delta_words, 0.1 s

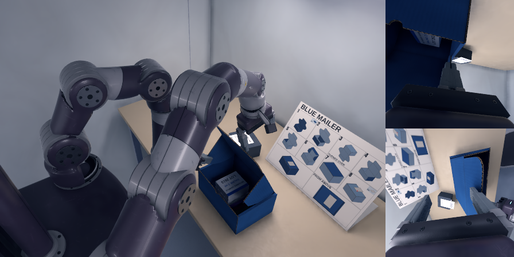R 188 603 646, 23 96 14, -82 27 -51, 94. L 36 782 721, 66 61 43, -56 2 83, 2. Base. Camera 951, -2 66 75, 100 3 0

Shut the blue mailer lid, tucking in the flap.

R left 5 down 4 near 3 tipaway 0 L right 0 tipaway 0 close 2 B500500500
